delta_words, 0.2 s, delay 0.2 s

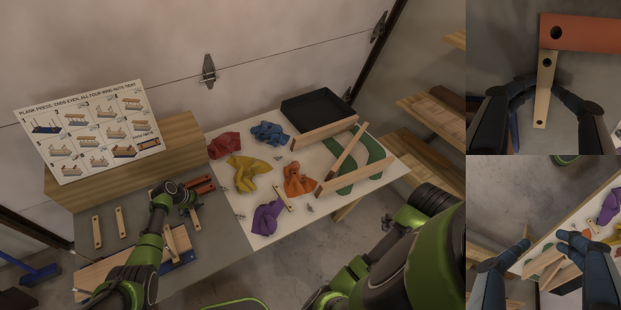R 499 686 245, -4 98 20, -97 -9 24, 40, tips 0 -29 146, 12 28 146, -12 28 147. L -183 960 422, -1 100 0, 91 0 41, 19, tips 0 19 145, 12 -17 146, -12 -17 146. Base. Camera 977, 0 79 61, 100 0 0

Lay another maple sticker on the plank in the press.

R right 0 tipaway 0 close 1t500500500i500500500m500500500 L right 13 up 88 away 16 cw 3 tipright 1 close 15t500488496i500510496m500510496 B500500500
